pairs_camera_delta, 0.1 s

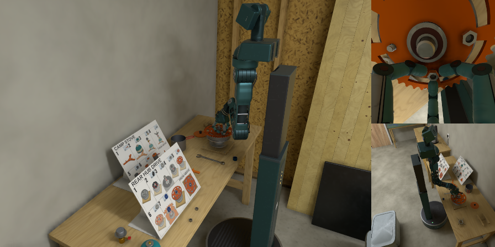R 252 70 1879, 2 91 42, 93 13 -33, 24, tips 0 -21 136, 17 10 136, -17 10 136. Base. Camera 996, -2 -91 -42

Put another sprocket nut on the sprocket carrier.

position x=+0 y=-2 z=-1 grip=+1 thumb thumb_x=+0 thumb_y=+0 thumb_z=+0 index index_x=+0 index_y=+0 index_z=+0 middle middle_x=+0 middle_y=+0 middle_z=+0 | base forward=+0 left=+0 turn_left=+0.0
